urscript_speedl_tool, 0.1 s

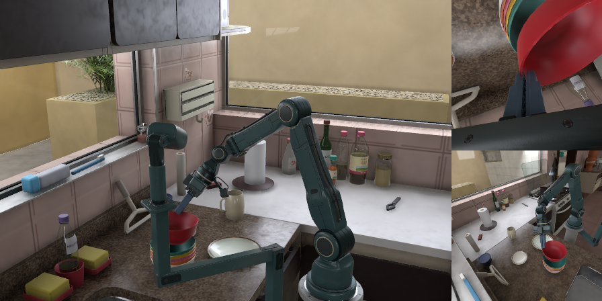R -149 606 1351, -60 78 -19, -6 -28 -96, 2. Camera 782, 0 29 96, 100 0 0

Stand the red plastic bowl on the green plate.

speedl(in_tool([0.104, -0.101, -0.144, 0.18, -0.08, 0.24]), a=5)
rq_move(248)
